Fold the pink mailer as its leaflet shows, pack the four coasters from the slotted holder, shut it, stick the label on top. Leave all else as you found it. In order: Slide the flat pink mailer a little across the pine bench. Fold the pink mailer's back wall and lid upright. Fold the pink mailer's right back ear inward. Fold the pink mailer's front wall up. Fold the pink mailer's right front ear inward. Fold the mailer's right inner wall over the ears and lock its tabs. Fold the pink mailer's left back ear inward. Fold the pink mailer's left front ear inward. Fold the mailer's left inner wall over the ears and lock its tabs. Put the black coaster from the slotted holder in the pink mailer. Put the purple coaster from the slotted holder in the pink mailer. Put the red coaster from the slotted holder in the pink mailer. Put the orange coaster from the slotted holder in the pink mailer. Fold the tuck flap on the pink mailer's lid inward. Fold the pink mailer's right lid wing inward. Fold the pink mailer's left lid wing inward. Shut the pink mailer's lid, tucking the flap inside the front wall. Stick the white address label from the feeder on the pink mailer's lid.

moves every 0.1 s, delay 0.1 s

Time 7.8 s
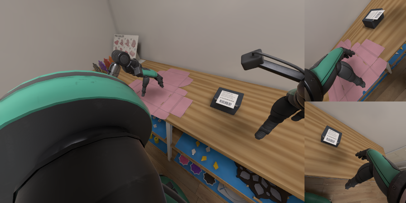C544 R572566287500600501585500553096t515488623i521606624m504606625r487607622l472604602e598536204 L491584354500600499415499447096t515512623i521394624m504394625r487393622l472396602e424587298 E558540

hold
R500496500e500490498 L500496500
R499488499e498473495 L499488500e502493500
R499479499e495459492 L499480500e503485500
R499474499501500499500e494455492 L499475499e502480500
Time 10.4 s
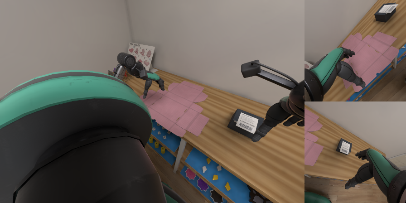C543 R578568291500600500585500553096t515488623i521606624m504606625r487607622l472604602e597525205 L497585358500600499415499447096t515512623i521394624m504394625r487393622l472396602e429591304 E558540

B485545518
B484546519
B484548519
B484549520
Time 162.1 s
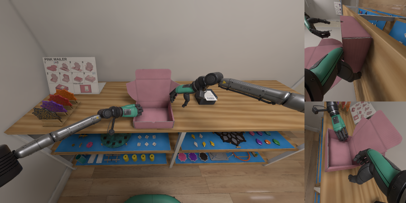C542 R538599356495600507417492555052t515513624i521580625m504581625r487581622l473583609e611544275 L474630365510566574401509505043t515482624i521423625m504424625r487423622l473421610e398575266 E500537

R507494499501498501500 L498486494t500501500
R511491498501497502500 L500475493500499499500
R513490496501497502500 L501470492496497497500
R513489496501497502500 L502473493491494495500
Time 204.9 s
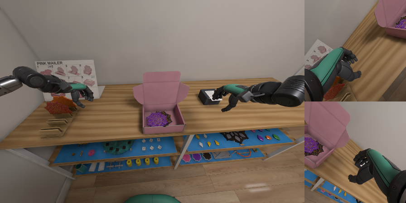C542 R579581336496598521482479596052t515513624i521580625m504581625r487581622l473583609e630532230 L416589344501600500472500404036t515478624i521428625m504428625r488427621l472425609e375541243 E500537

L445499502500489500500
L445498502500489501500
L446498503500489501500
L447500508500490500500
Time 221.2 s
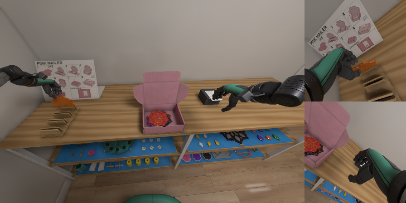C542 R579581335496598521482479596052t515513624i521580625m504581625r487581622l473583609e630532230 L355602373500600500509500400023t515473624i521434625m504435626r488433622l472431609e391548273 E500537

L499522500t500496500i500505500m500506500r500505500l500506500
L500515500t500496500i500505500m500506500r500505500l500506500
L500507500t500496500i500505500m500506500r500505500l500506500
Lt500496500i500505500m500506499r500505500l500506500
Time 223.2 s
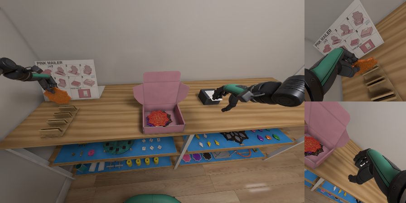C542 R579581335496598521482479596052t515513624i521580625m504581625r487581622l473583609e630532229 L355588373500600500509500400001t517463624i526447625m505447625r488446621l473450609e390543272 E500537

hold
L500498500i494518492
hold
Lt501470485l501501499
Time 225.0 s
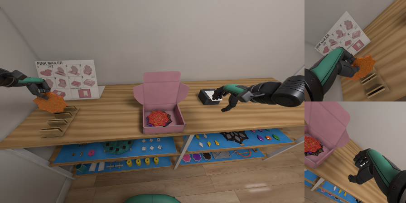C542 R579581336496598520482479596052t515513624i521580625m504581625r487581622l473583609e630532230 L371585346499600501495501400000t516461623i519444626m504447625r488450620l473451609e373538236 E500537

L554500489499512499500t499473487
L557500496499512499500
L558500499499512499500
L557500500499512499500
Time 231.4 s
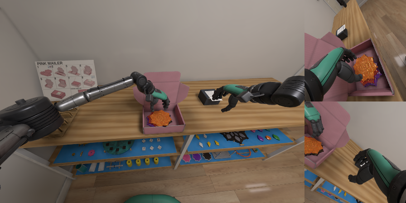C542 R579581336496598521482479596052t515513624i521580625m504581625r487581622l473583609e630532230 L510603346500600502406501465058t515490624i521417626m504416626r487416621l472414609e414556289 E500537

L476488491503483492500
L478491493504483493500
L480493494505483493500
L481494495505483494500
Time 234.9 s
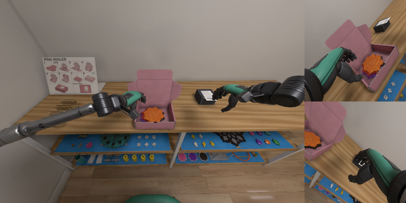C542 R579581336496598521482479596052t515513624i521580625m504581625r487581622l473583609e629532230 L486594341517594530454534418058t515490624i521417626m504416626r487416621l472414609e389561267 E500537

hold
hold
Le503511497
Le505520494
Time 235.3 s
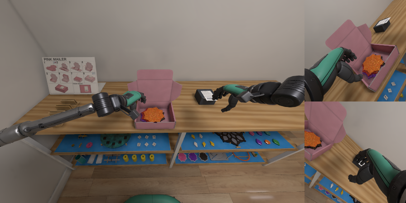C542 R579581336496598521482479596052t515513624i521580625m504581625r487581622l473583609e630532230 L486594341517594530454534418058t515490624i521417626m504416626r487416621l472414609e390562266 E500537

Le507523493
L501500500e508523493
Le510524492
Le509520493
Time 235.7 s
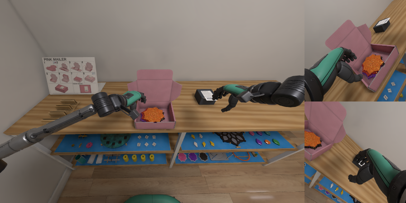C542 R579581336496598521482479596052t515513624i521580625m504581625r487581622l473583609e630532230 L486594341517594530454534418058t515490624i521417626m504416626r487416621l472414609e394572263 E500537

L500500499
hold
hold
hold
R500499502
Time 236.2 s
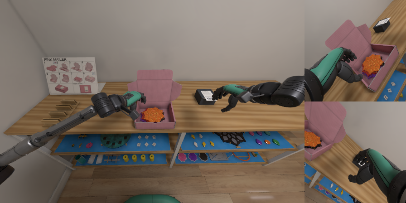C542 R579581336496598521482479596052t515513624i521580625m504581625r487581622l473583609e630532230 L486594340517594530454534418058t515490624i521417626m504416626r487416621l472414609e395575262 E500537

R502497506
R504494513500499501500
R505492520501498501500
R505490526501497502500
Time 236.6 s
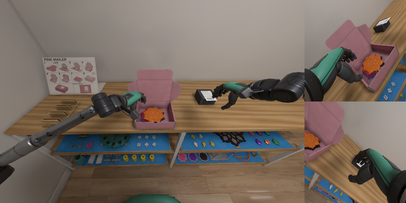C542 R580579341495598521481479596052t515513624i521580625m504581625r487581622l473583609e630536234 L486594341517594530454535418058t515490624i521417626m504416626r487416621l472414609e395575262 E500537

R505489530500497504500
R503487533500495506500
R500486534500493507500
R496486534500490509500e485532536
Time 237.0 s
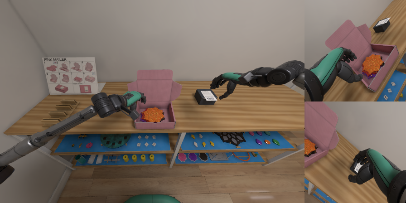C542 R581575353487597520476478595052t515513624i521580625m504581625r487581622l473583609e628544242 L486594340517594530454534418058t515490624i521417626m504416626r487416621l472414609e395575262 E500537

R490488532500487512500e480533538
R485490530501485514500e476530538
R480489527503483516500e473526537
R474491524505482517500e470523536
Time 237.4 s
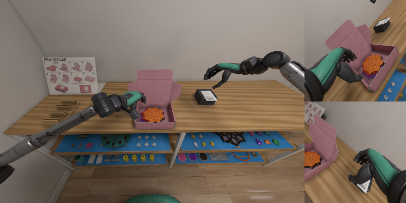C542 R575569366465593515462472588052t515513624i521580625m504581625r487581622l473583609e620557258 L486594340517594530454534418058t515490624i521417626m504416626r487416621l472414609e395575262 E500537

R470491520507482518500e467520533
R468491516508483519500e467516531
R468493513508484518500e467513527
R470494510508486517500
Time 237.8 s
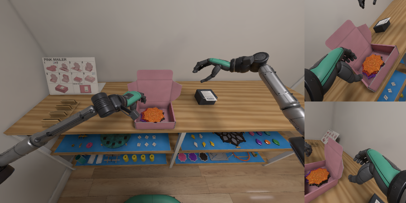C542 R560565374435576509450449570052t515513624i521580625m504581625r487581622l473583609e602567276 L486594340517594530454534418058t515490624i521417626m504416626r487416621l472414609e395575262 E500537

R473494507508488515500
R477496505507491513500
R483497503505494509500
R490498501503497506500
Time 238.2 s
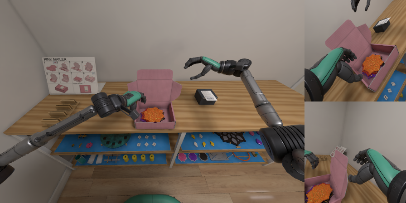C542 R549562377421561506452433557052t515513624i521580625m504581625r487581622l473583609e592569282 L486594340517594530454534418058t515490624i521417626m504416626r487416621l472414609e395575262 E500537

R496498500
hold
hold
hold
hold
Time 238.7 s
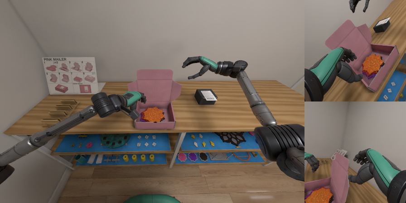C542 R548562377420559506453431556052t515513624i521580625m504581625r487581622l473583609e591570282 L486594340517594530454534418058t515490624i521417626m504416626r487416621l472414609e395575262 E500537

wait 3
R487499504500499500500 L515510513507498497500t500504500i500495500m500496500r500496500l500496500
R473499508 L529520527513495494500t500510500i500490500m500490500r500491500l501494499
R467499510 L534524532515493493500t500515500i500486500m500486500r500488500l501491497
R468498510 L532523531516493493500i500489500r500490500l500491496
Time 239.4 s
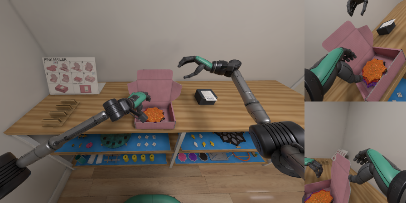C542 R539561379420559505453431555052t515513624i521580625m504581625r487581622l473583609e587569285 L496600350521587544462549421076t515498625i521407626m504407626r487407621l473407608e405585263 E500537

R468498510501500500500 L527523527517492493500r500494500
R469500509 L521523525517490494500l499495498
R473506506 L515524524516489495500
R478513504 L512525523514489496500
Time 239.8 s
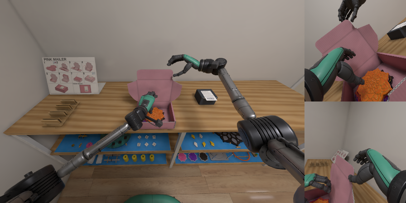C542 R526562383420559505453431555052t515513624i521580625m504581625r487581622l473583609e580569289 L505609363520573566478569431089t515505624i521401626m504402626r487402621l472402606e426600258 E500537

R484518502 L508527517508493497500e538515488
R490519500501500500500 L504526511e521506495
R495513497508500500500 L500516506502499500500e510502498
R498505495515500500500 Lr500499500e504501498
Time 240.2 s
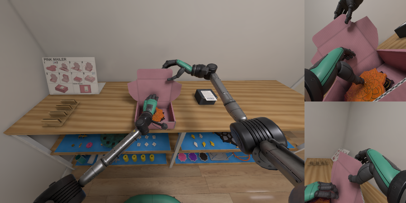C542 R521569384420559506453430553052t515513624i521580625m504581625r487581622l473583609e577571288 L507617369518567572485574435084t515501625i521401626m504402626r487402621l472401605e436603255 E500537

R500503494518500500500 Lt500506499
R500502495519500500500 L499506502t500508499
R500502496519500500500e501512492 L499506503499500500500t500510498
R500502495518500500500 Lt500511498r500498501
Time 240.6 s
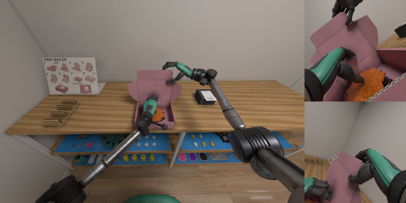C542 R521570382420554524453417530053t515513624i521581625m504581625r487581622l473583609e577578284 L507618369517567573485575435082t515499626i521401626m504402626r487402621l472401605e436604256 E500537

R500503495518500500500 Lt500512498
R499504495518500501500 Lt500513497
R499504495519499501500 Lt500514497r500496500
R500504495519499500500i500498501 Lt500515496
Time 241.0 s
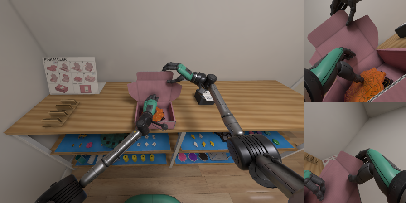C542 R521570379419545538453412506054t517513624i521582625m504581625r487581622l473583609e575583281 L507617369517566573485575436083t515499626i521401626m504402626r488403622l472401605e437604256 E500537

R499505495519500500500 Lt500516496r500495499
R499506495519500500500t496501500 Lt500517495r500494499
R499507496519499500500t495501500i501496500 Lt500518495
R499508496519499500500t496501500i502499500r500498500l500499500 Lt500519495r500493499
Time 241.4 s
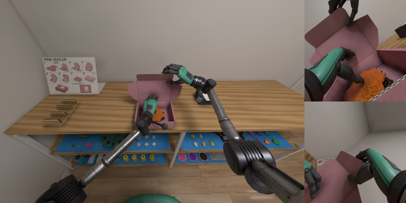C542 R521571377420534549454413485053t518514624i520583626m504581625r487581622l473583609e573586280 L507617369517566573485575435084t515500625i521401626m504402626r488403622l472401605e437604256 E500537

R499509496519499500500t497506500i501498500m500499500r500496500l500496500 Lt500519495
R499511496519499499500t498508500i501497500m500498500r500500499l499500500 Lt500520495r499492499
R499518494518499499500t499505500r500501500 Lt501521494
R499526493516499500500m500498500r500497500l500497500 Lr499491498
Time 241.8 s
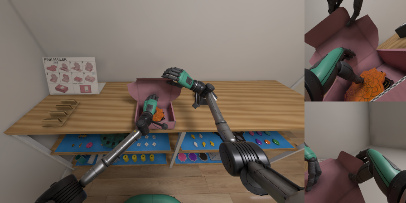C542 R521574375419518556454422458046t516520624i520584626m504579625r487580621l472582609e570588279 L507617369517566573485575435084t515501626i521401626m504402626r488404622l472401605e437604256 E500537

R499535498510500500500t499493500i501496500m500501500r500501500l500501500 Lt501522493r499490498
R499536503i502496499
R499525504i502494499 Lr499491498
R499511503 Lt502521493r499490498
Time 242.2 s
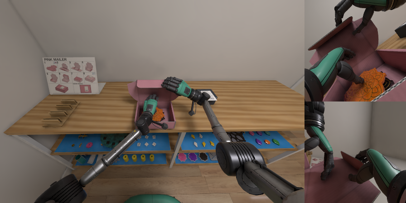C542 R521586374419511558454426451053t515514624i520584625m504580625r487581621l472583609e567587280 L507617369518567572485575435085t515502625i521401626m504402626r488403622l472401605e436603256 E500537

Ri502493500 Lt502520494
R500501501 Lt502519494
R500488500i501493500e506501497 Lt502518495
R500474500498499499500i501494500e508502495 Lt502517495r499490498
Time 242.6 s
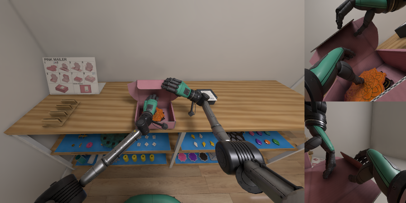C542 R521584374419512558454426451052t515513624i522580625m504580625r487581621l472583609e568587279 L507617369518567572485574435085t515502625i521401626m504402626r487400622l472401605e436603256 E500537

R500471502494499499500e507500498 Lt502515496
R501477506489500500500
R501482509484500500500i500499500 Lt503515496
R500487508483500500500 Lr500495499
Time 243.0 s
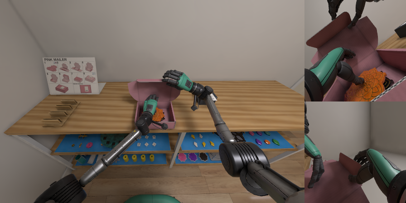C542 R521574375419521555454420463050t515513624i522576625m504580625r487581621l472583609e571587279 L507617369518567572485574435085t515502624i521401626m504402626r487397621l472401605e436603256 E500537

R500493505489500500500i499501500 Lt503515496r500497499
Ri499502500 L499507501t504515496r500498499
Ri499503500 Lt505515496r500499500
Ri500503500 Lt503515496r500501500
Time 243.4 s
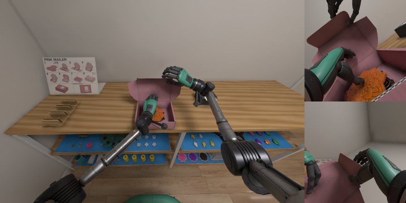C542 R521572376419526553453417470051t515513624i521578625m504580625r487581621l472583609e571586279 L507617369517567572484574435086t516502624i521401626m504402626r488396620l472401605e436603256 E500537

Lt501515496
Lr499502500
R500501502 Lt501514496r499502501
Lt498514496r499503501
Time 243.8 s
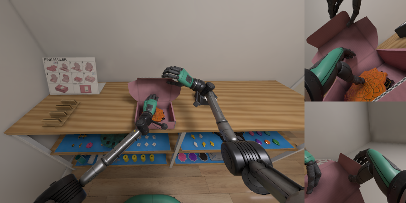C542 R521572376419526553454417470052t515513624i521580625m504580625r487581621l472583609e571586279 L507617369518567572484574435086t517502624i521401626m504402626r487398621l472401605e436603256 E500537

R500501502 Lt501514496
Lt498514496r500502501
Lt500514496r500502500
Lt498514496
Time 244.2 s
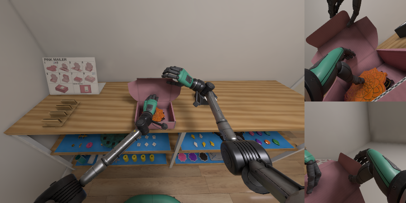C542 R521572376419526553454417470052t515513624i521580625m504580625r487581621l472583609e571586279 L507617369518567572485574435086t516502624i521401626m504402626r487401622l472401605e436603256 E500537

R512498499t500502500i500499500r500497500l500498500 Lt500514496r501501500
R533494495t501508500i500496500m500498500 Lt499514496
R549493495t500502500i500499500m500499500l500498500 Lt501515496
R555495497499500500500t500508499i500496500m500497500 Lt500514496r500499500
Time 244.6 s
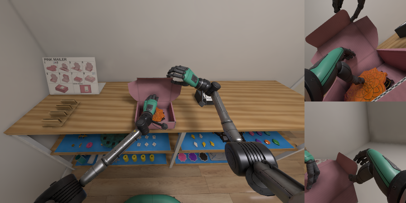C542 R533570375419526553453417470046t515518624i521578625m504579625r487578621l472581609e577586278 L507617369518567572485574435086t516502624i521401626m504402626r488402622l472401605e436603256 E500537

R550499501496501501500t500498500i500499500m500499500e523490499 Lt498514496
R539503503490504503500e519496495 Lt501515496
R525505505485506504500i500501500 Lt501514496r500498500
R512506505484507505500 Lt500514497
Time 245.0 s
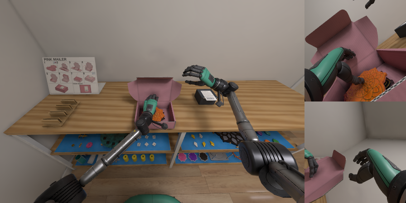C542 R550571375421530553456412484046t515517624i521577625m504578625r487578621l472581609e584584276 L507617369518567572485574435086t516502623i521401626m504402626r488402622l472401605e436603256 E500537

R505508505483508505500 Lt499514496
R504508506483508505500 Lt496514496
R504507506483507505500 Lt501515496
R504507506483507505500
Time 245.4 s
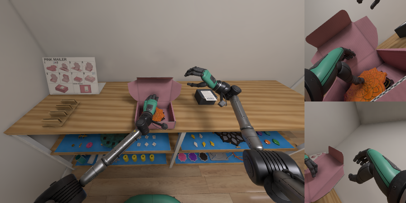C542 R552574377424537553461408508046t515516624i521578625m504578625r487578621l472581609e586587272 L507617369518567572485574435085t516502623i521401626m504402626r488401622l472401605e436603256 E500537

R504508506483508505500 Lt500515497
R504508505483508505500 Lt499514496r499498499
R504508505483508505500 Lt501514496
R504508506484508505500e511500491
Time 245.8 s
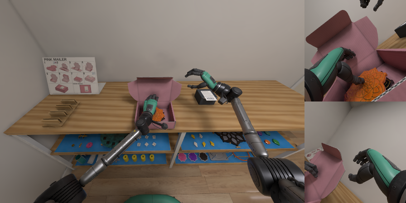C542 R554577379427545551470411536046t515516624i521578625m504578625r487578621l472581609e588589268 L507617369518567572485574435086t516502624i521401626m504402626r488401621l472401605e436603256 E500537

R504507506484507505500
R504507506483507505500
R504508506483508505500 Lt500514497
R504507506483508505500 Lt496514496
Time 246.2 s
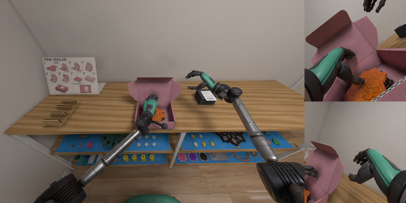C542 R556581382429553546483423562046t515516624i521578625m504578625r487578621l472581609e594588264 L507617369518567572484574435086t516502624i521401626m504402626r487401621l472401605e436603256 E500537

R504507506483507505500 Lt501515497
R505507506483507505500 Lt501515496r500499500
R505508506483508505500 Lt499514496r500499501
R504508506483508505500 Lt500514496
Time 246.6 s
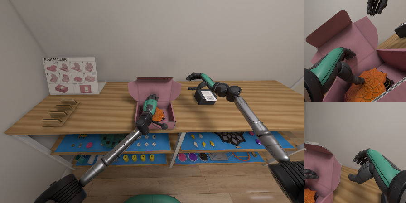C542 R558584383429558540495439579046t515516624i521578625m504578625r487578621l472581609e599585263 L507617369518567572485574435086t516502624i521401626m504402626r487400621l472401605e436603256 E500537

R504507507483507505500 Lt501514496
R505508507483507505500
R505508506483508505500e511483506 Lt499514496
R505508506483508505500e509483507 Lt501514497r501500500
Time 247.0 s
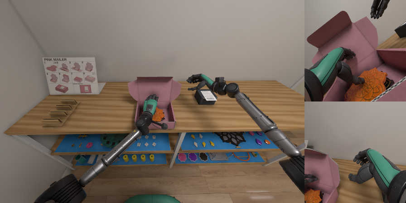C542 R560587385428561533508460591046t515516624i521578625m504578625r487578621l472581609e604579265 L507617369518567572485574435086t516502624i521401626m504402626r487400622l472401605e436603256 E500537

R503509508483507505500 Lt500514497
R501512510483507505500 Lt500514496
R495520516486506504500 Lt497514496r500501499
R485529525491504502500 Lt500514496
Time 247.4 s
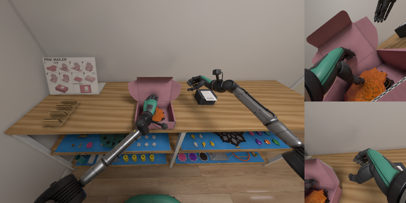C542 R560592389427563525520485597046t515516624i521578625m504578625r487578621l472581609e605573269 L507617369518567572485574435086t516502624i521401626m504402626r488400622l472401605e436603256 E500537

R473528523496502501500 Lt501514496
R465519512 Lt500514496
R471509503 Lt497514496
R486503500 Lt501514497r499499501
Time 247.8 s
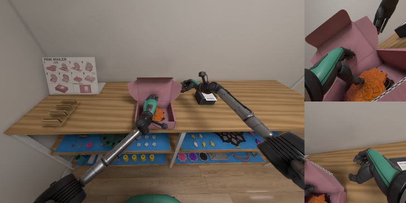C542 R548602395426563523523491597046t515516624i521578625m504578625r487578621l472581609e594575277 L507617369518567572485574435086t516502623i521401626m504402626r488402621l472401605e436603256 E500537

R497501500 Lt499514497
hold
Lt502514496
R499501492499498501500t500505500i500495500m500495500r500495500l500496500 Lt501514496
